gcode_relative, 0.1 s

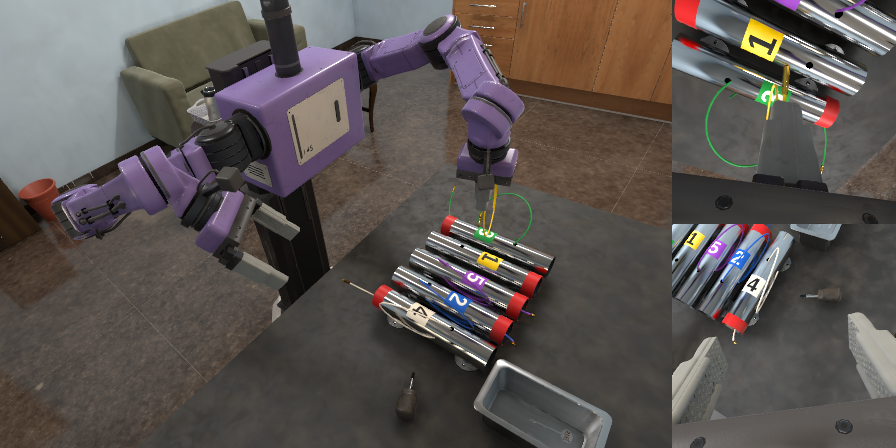R 411 -393 308, 58 40 -71, 57 -82 0, 94. L 558 -11 207, -3 12 -99, -97 -22 0, 0. Base. Camera 801 -639 737, -55 52 -65, 76 64 -13

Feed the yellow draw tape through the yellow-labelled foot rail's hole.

T2 G91 G1 X-3.9 Y0.5 Z-11.5 A0.1 B-0.1 C3.2 S0.0
